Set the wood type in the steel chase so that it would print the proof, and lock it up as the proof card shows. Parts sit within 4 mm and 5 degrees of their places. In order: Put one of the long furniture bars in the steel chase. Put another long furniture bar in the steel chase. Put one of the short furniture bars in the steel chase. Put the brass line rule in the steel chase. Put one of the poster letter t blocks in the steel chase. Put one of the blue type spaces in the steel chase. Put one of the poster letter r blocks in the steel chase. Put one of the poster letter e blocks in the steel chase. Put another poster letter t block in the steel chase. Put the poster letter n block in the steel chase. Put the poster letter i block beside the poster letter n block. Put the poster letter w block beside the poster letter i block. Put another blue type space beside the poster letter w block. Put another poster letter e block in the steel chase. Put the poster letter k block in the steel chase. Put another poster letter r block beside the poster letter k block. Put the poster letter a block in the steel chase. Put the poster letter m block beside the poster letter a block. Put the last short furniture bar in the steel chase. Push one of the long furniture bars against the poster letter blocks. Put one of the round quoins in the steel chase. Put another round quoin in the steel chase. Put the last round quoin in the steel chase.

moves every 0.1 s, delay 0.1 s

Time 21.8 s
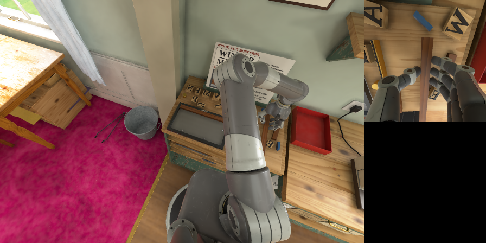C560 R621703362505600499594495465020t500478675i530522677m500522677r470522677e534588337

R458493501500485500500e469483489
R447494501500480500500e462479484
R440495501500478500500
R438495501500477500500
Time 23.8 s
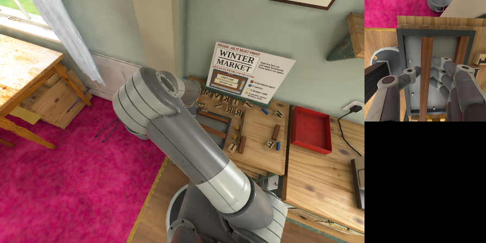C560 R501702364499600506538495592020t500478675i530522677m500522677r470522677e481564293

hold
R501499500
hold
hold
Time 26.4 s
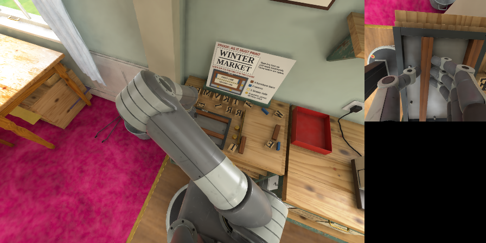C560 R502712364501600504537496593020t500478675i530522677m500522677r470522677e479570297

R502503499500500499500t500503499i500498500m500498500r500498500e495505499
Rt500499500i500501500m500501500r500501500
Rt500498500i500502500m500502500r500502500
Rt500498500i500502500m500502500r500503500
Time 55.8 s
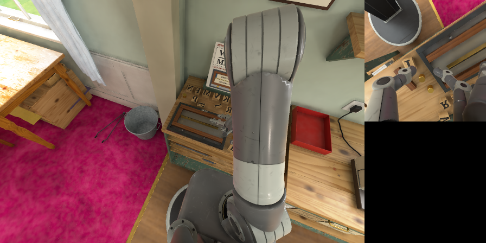C560 R561697334491600501442494581041t500466676i530625656m500531678r470625657e529543303

R508502493499491500500
R509502493499491500500
R508503493499491500500
R508503493499491500500
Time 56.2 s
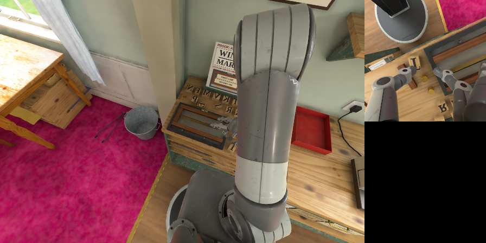C560 R565698331491600499431495572041t500466676i530625656m500531678r470625657e533543304

R508503493500491501500
R508503493500492501500
R506503495499493500500
R504503497499495500500
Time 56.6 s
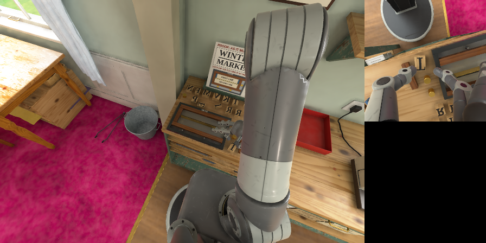C560 R568700328490599497422494563041t500466676i530625656m500531678r470625657e537543305

hold
R501501499
hold
hold
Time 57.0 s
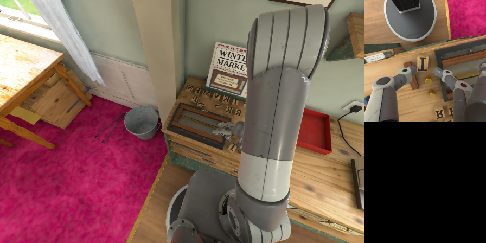C560 R569700328490599496421495561041t500466676i530625656m500531678r470625657e538544306

R500508500e499506507
R500516499500499500500
R500519499
R501516499
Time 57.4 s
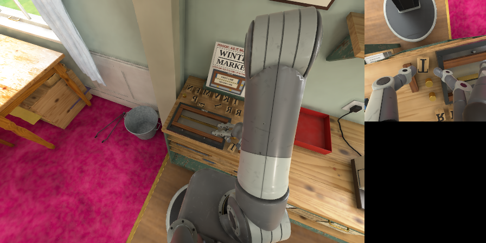C560 R569705327490599496421495561041t500466676i530625656m500531678r470625657e539547310

R501512499
R500508499
R500505499
R500503500
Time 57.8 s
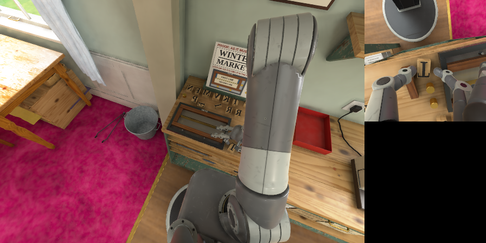C560 R569710327490599496421495561041t500466676i530625656m500531678r470625657e542550313

R499501501
R498500502
R498500502
R498500501
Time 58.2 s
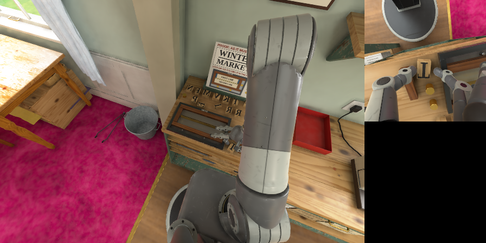C560 R568710328490599496421495561041t500467676i530625656m500531678r470625657e541550314

R499501500
Rt500502500m500497500
R501502499i500497503r500498502
R501502500i500494505r500495504
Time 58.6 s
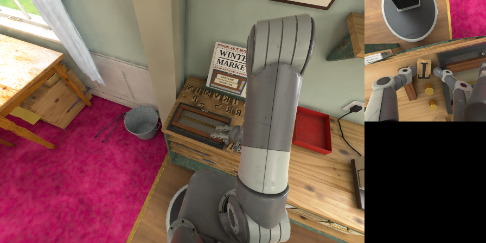C560 R568711328490599496421495561038t500468676i530625657m500529678r470625657e542551314

R500502500i500500501m500499500r500501500
Rt500501500i500499501m500497499r500499501
Ri500504497m500500501r500503498
Rt500503500m500496500
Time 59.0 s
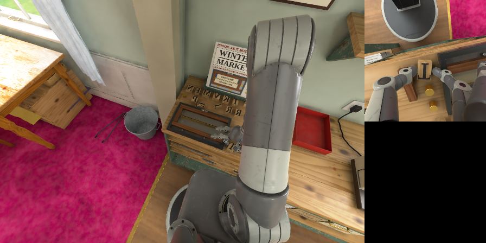C560 R568712328490599496421495561035t500469676i530624658m500528678r470624657e542551314

Rt500504500m500496500
Rm500495500
Rt500501500m500498499
Ri500497502m500497499r500498502
Ri500496503r500496503
Ri500496503r500496503
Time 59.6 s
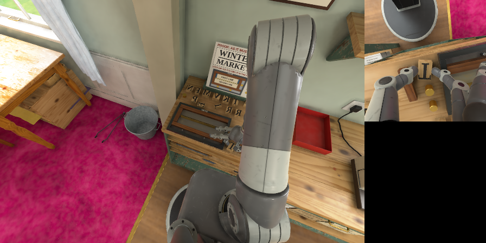C560 R568712328490599496421495561032t500470676i530623658m500526678r470624658e542551314

Ri500494505r500497502
Rr500495504
R500499500
R500496500
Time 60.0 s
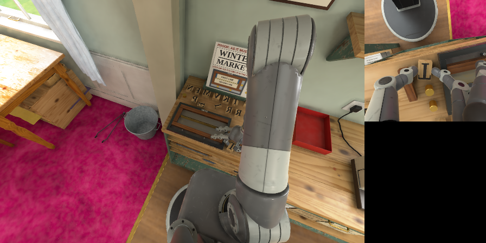C560 R568712328490599496421495561032t500470676i530617663m500526678r470619662e542551314

R500493500
R500490500
R500487500
R500485500
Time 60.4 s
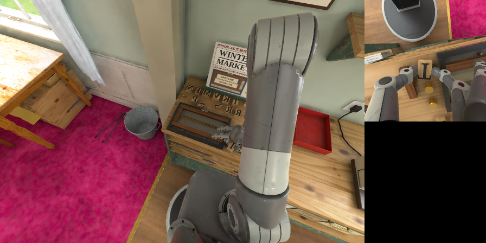C560 R568708328490599496421494561032t500470676i530616664m500526678r470616664e540548311

R499485501e488491490
R490487506500498500500
R479491513500497499500
R466493522500496499500
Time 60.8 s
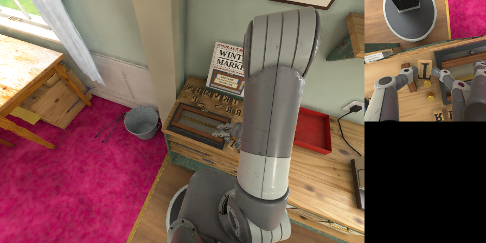C560 R563702331491600496419495559032t500470676i530616664m500526678r470616664e534545307

R456493528500495500500
R450494531500495500500e464505495
R448496532500494500500e463508497
R447498532500494500500e467510498
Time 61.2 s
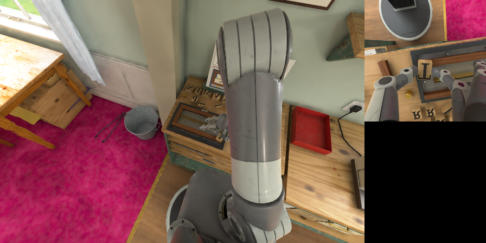C560 R545699342491600496416495553032t500470676i530616664m500526678r470616664e518546304

R448499533500494501500e471512499
R448500533500494501500e473514501
R448502532500494501500e474516503
R449504531500494501500e475518504
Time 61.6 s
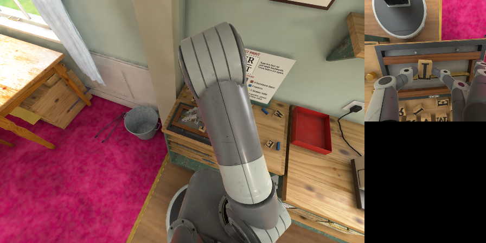C560 R522699357492599494411495545032t500470676i530616664m500526678r470616664e505553305

R453505529501495500500
R463506523501496500500
R474506516501497501500
R488504509
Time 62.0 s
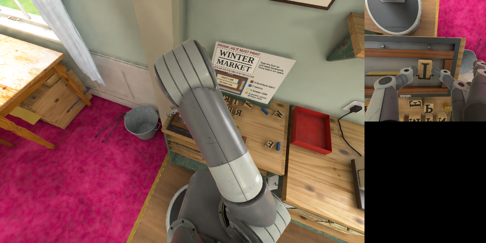C560 R502702369493600493408496538032t500470676i530616664m500526678r470616664e497560307

R497501503
hold
Rt500502499i500499500
hold
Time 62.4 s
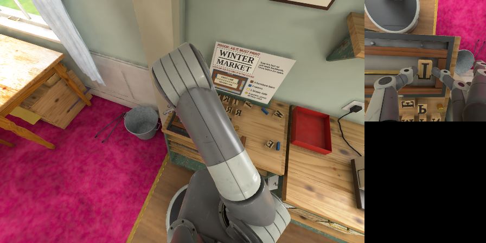C560 R501702370492599494408495538032t500470676i530616664m500526678r470616664e497561307

hold
R500503498500499500500
R500507497500498500500
R500509499
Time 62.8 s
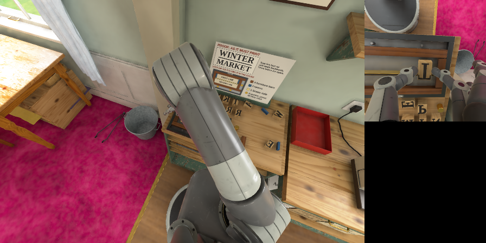C560 R501703369492599494407495537032t500470675i530615664m500526678r470616664e497561308

R500510500
R500511500
R500512500
R501510500e496508504
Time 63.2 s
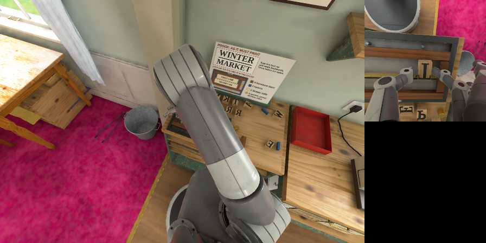C560 R501708369492599494407495537032t500470675i530615664m500526678r470616664e497564310

R501507500m500498500
R500503500t500501500m500499500
R500501500t500499500m500501500
Rt500497500m500502500
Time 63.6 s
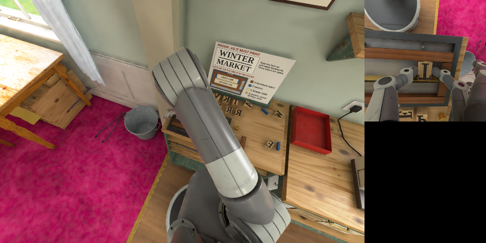C560 R501711369492599494407495537032t500470675i530615664m500526678r470616664e496566311

Rt500496500m500503500
Rm500503500
Rt500499500i500504497m500504500r500504497
Ri500507495r500506495
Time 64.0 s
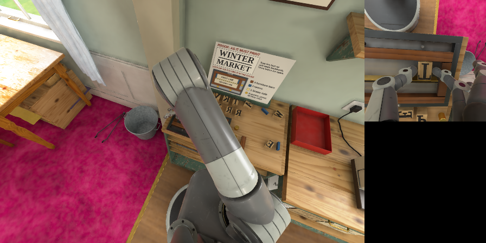C560 R501711369492599494407495537039t500467676i530616664m500530678r470616664e496566311

R501500500500500501500r500507494
R502498499502501507500i500506496
R503497499505501513500r500503497
R505496500506501516500i500502498r500502498
